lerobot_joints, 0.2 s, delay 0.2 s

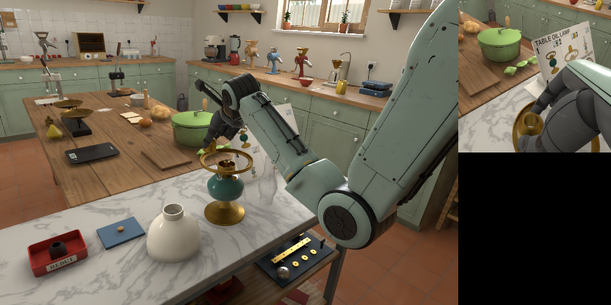R joints -4 8 113 -20 -78 68, 662 -6 287, 43 27 -86, 53 -85 0, 21, tips 20 28 149, 20 82 150, 8 54 76, -13 51 67. Torso joints 795. Camera -26 415 614, 74 -53 -41, -56 -82 4
{"j1.pos": -3.8, "j2.pos": 7.6, "j3.pos": 113.3, "j4.pos": -20.0, "j5.pos": -78.5, "j6.pos": 68.4, "grip.pos": 18, "thumb_x.pos": 19.7, "thumb_y.pos": 28.3, "thumb_z.pos": 148.6, "index_x.pos": 19.9, "index_y.pos": 82.0, "index_z.pos": 150.1, "middle_x.pos": 8.4, "middle_y.pos": 54.1, "middle_z.pos": 75.8, "ring_x.pos": -13.4, "ring_y.pos": 51.3, "ring_z.pos": 67.4, "t1.pos": 795.1}

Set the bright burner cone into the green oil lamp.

{"j1.pos": 2.6, "j2.pos": 5.3, "j3.pos": 113.1, "j4.pos": -17.8, "j5.pos": -75.5, "j6.pos": 66.3, "grip.pos": 5, "thumb_x.pos": 20.4, "thumb_y.pos": 38.4, "thumb_z.pos": 146.7, "index_x.pos": 21.0, "index_y.pos": 72.8, "index_z.pos": 148.0, "middle_x.pos": 8.4, "middle_y.pos": 53.3, "middle_z.pos": 76.5, "ring_x.pos": -13.4, "ring_y.pos": 50.5, "ring_z.pos": 67.9, "t1.pos": 795.1}
